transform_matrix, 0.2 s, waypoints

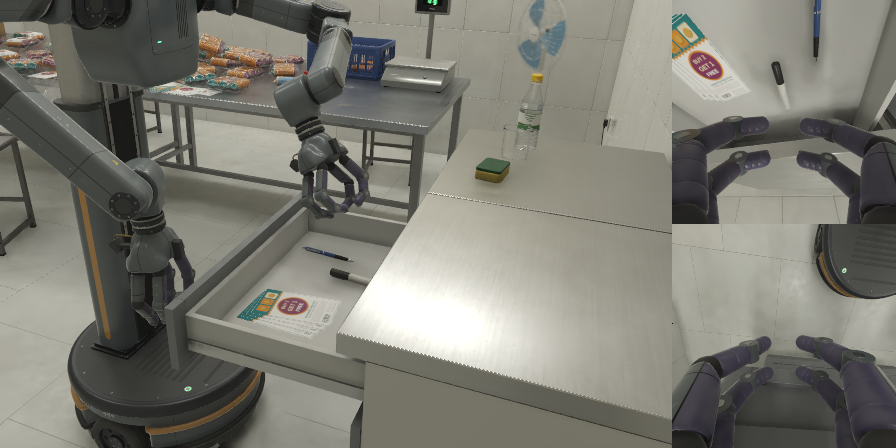R 378 -432 23, 11 2 -99, -14 99 0, 30, tips 22 -24 176, 22 25 176, -22 24 176, -22 -24 176. L 634 -140 157, 52 -16 -84, 30 95 0, 32, tips 22 26 156, 22 -26 156, -22 -25 156, -22 25 156. Camera 1003 -1184 670, -32 84 -44, 93 36 3
right matrix: -0.984 -0.141 0.107 0.378 -0.140 0.990 0.018 -0.432 -0.108 0.002 -0.994 0.023; gripper: 0.030; thumb: 0.022 -0.024 0.176; index: 0.022 0.025 0.176; middle: -0.022 0.024 0.176; ring: -0.022 -0.024 0.176
left matrix: -0.799 0.303 0.519 0.634 0.256 0.953 -0.163 -0.140 -0.544 0.002 -0.839 0.157; gripper: 0.032; thumb: 0.022 0.026 0.156; index: 0.022 -0.026 0.156; middle: -0.022 -0.025 0.156; ring: -0.022 0.025 0.156

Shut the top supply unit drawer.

right matrix: -0.984 -0.141 0.107 0.379 -0.140 0.990 0.017 -0.432 -0.108 0.002 -0.994 0.023; thumb: 0.022 -0.025 0.176
left matrix: -0.780 0.380 0.496 0.601 0.321 0.925 -0.205 -0.133 -0.537 -0.001 -0.844 0.182; gripper: 0.033; middle: -0.022 -0.025 0.155
